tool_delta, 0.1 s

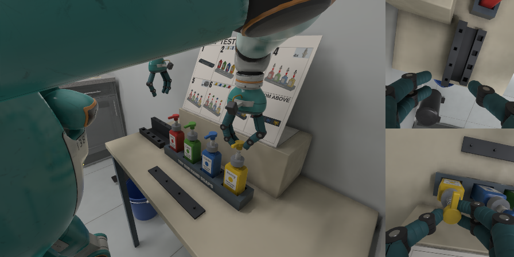R 126 239 402, 1 100 1, -81 0 58, 15, tips 0 -16 145, 12 16 146, -12 17 146. L -151 209 806, 1 100 0, -59 0 -81, 50, tips 0 34 145, 12 -33 146, -12 -33 147. Base. Camera 427, 0 44 90, 100 0 0

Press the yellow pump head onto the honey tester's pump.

R498500500500500500486t500523489i500482493m500481492 L500500500500500500501t500501500i500500500m500499500 B500500500
